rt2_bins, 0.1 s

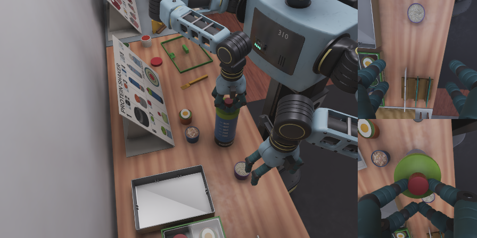R 322 30 230, -1 2 -100, -84 54 2, 21, tips 19 -18 131, 19 20 132, -19 7 127, -19 -5 127. L 377 268 243, 0 1 -100, -96 28 0, 88, tips 19 52 131, 19 -52 131, -19 -52 131, -19 52 131. Base. Camera 694 421 877, -26 -54 -80, -85 53 -8

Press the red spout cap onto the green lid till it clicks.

0 128 128 127 128 128 128 240 128 128 128 128 128 128 128 128 128 128 128 128 128 128 128 128 128 128 56 128 128 128 128 128 128 128 128 128 128 128 128 128 128 128
